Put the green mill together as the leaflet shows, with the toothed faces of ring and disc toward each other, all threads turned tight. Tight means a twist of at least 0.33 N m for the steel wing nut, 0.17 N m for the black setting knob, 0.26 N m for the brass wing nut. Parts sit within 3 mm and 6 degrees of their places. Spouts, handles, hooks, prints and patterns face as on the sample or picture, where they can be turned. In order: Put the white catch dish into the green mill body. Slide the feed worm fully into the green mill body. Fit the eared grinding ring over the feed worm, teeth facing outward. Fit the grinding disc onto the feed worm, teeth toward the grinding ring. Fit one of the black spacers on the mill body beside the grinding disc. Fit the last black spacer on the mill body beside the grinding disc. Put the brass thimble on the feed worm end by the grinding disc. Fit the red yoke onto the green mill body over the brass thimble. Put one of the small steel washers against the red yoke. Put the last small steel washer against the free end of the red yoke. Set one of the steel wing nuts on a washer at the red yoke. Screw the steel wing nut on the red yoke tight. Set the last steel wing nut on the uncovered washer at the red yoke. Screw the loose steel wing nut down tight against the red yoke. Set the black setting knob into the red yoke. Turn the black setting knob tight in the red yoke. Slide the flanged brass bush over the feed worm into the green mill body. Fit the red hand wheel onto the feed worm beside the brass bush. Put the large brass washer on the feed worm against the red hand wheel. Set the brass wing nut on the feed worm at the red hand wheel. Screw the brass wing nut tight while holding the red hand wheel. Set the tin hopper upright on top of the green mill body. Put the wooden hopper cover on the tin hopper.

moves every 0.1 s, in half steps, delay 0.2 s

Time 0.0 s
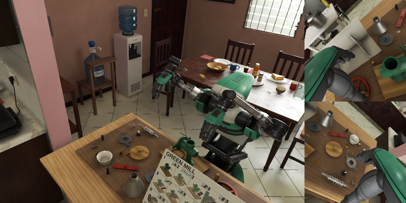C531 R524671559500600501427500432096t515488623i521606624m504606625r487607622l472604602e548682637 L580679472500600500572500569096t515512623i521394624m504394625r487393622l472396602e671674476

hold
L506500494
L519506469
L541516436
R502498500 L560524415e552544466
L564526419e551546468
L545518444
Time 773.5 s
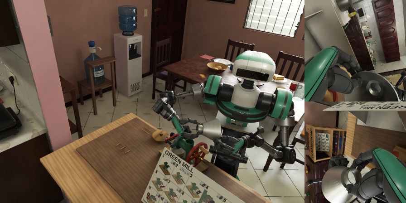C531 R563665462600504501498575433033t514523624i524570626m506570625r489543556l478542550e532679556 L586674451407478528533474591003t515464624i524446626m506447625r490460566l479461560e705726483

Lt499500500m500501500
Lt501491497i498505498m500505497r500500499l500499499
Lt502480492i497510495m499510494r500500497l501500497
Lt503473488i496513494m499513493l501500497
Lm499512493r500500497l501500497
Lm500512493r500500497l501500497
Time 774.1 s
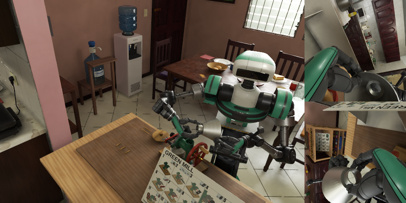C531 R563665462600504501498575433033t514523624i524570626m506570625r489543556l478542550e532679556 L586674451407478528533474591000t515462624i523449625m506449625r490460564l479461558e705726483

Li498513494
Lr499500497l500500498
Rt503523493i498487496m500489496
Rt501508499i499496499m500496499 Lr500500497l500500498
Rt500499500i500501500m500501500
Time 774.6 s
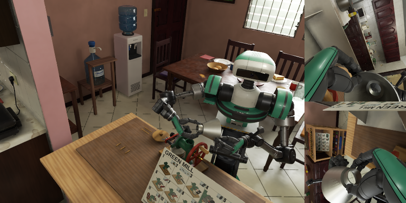C531 R563665462600504501498575433033t515523624i523570626m506570625r489543556l478542550e532679556 L586674451407478528533474591000t516461624i524450625m508450625r490460560l479461554e705726483

Rt500499500i500501500m500501500
Rt500499500i500502500m500502500 Li496511495r500499498l500499499
Rt501498500i500502500m500502500
Rt501495500i500505500m500505500r500499501l500499501
Rt501492500i500508500m500510500r500500503l501497503 Lm496514492r499498499l500499499
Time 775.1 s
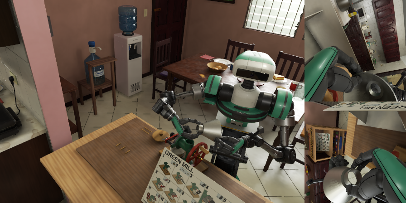C531 R563665462600504501498575433039t514520624i523573626m506574625r489543556l478542550e532679556 L586674451406478528533474591000t515461624i523450625m509449625r491459557l479460552e705726483

Rm500507500r500498506l501497505
Rt500497500m500503500r500499503l501498506
Rr501497504 Lt507475489m497516491l500499500
Rr501498503l500500503
Rr500499503
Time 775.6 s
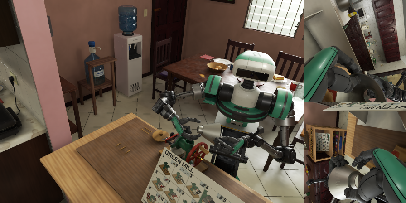C531 R563665462600503501498575433054t515513624i523580626m506582625r490541561l478539556e532679556 L586674451406478528533475591000t513461623i523451625m508447625r490458556l478459551e705726483

Rl501500502
Rr500500502
Rr500500502
Rr500501501
R498500502
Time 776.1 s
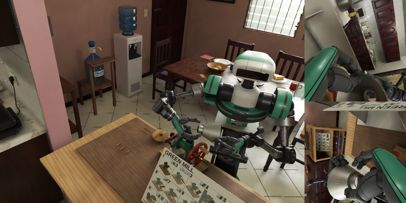C531 R563665462600503501498575433053t515513624i523581626m506581625r490539566l479539560e532679556 L586674451406478528533475591000t513461623i523451625m506447625r490457556l478458551e705726483

R488498501
R474498501
R460496500
R452496500
R456496500
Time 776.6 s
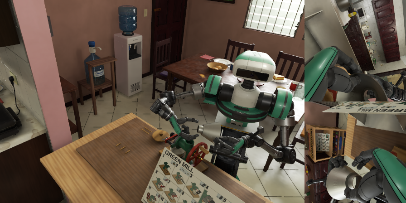C531 R558665462600503501498575433053t515513624i523581626m506581625r490540566l479539560e532678555 L586674451406478528533475591000t513461623i523451625m506447625r490457556l478458551e705726483

R466498502 Lt508475489i498509496
R480498501
hold
hold
hold
